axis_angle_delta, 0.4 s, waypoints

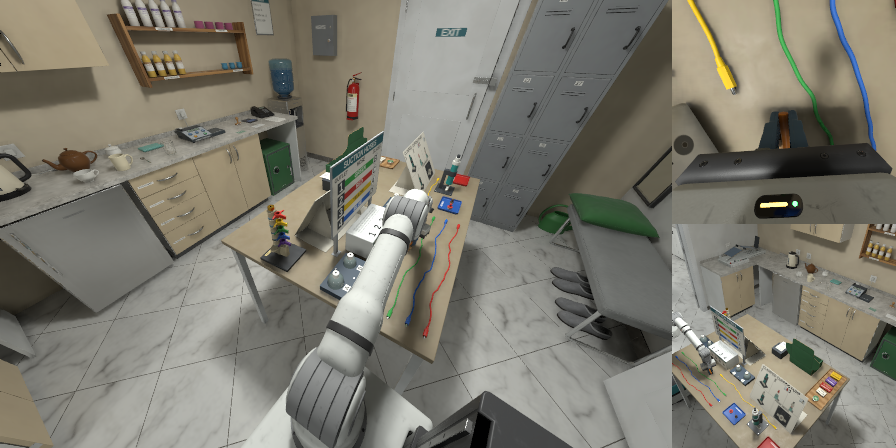R 160 -732 19, -1 -9 -100, -99 14 0, 12. Base. Head -52 39. Camera -24 82 743, 47 -61 -63, -79 -61 0

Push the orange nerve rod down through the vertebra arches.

position: 0.1 0.5 10.7; rotation: -0.77 0.64 0.00 0.6; gripper: 0.0
head: -0.1 0.0
